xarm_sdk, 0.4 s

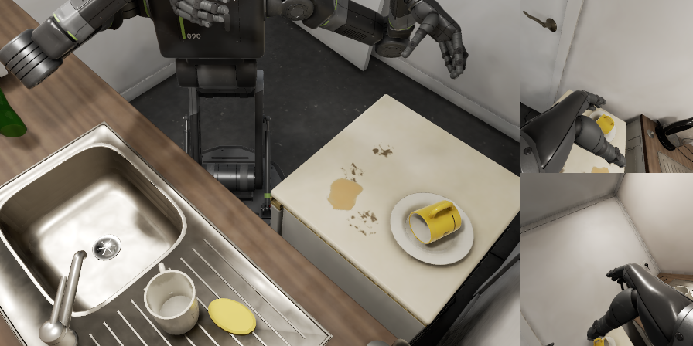R 311 76 1393, 20 97 -17, 92 -12 37, 96, tips 15 -12 123, 21 106 124, 4 106 125, -13 107 122, -28 104 102. L 298 501 1226, 85 -31 -43, -26 -95 17, 96, tips 15 12 123, 21 -106 124, 4 -106 125, -13 -107 122, -28 -104 102. Camera 1062 135 1896, -58 0 -82, 0 100 0
right.set_servo_cartesian([311.0, 75.9, 1392.6, 114.8, -66.2, 145.6])
right.set_gripper_position(850)
right.move_thumb(14.9, -12.0, 123.1)
right.move_index(21.1, 105.6, 124.2)
right.move_middle(3.9, 106.3, 125.3)
right.move_ring(-12.6, 106.7, 121.6)
right.move_little(-28.1, 104.3, 102.2)
left.set_servo_cartesian([297.7, 501.4, 1225.6, 158.0, -62.6, 4.1])
left.set_gripper_position(850)
left.move_thumb(15.0, 12.0, 123.1)
left.move_index(21.1, -105.6, 124.2)
left.move_middle(4.0, -106.2, 125.3)
left.move_ring(-12.6, -106.9, 121.5)
left.move_little(-28.2, -104.4, 102.2)

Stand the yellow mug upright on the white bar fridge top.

right.set_servo_cartesian([311.0, 75.8, 1392.6, 114.7, -66.3, 145.7])
left.set_servo_cartesian([341.5, 524.0, 1186.9, 166.9, -55.0, -8.7])
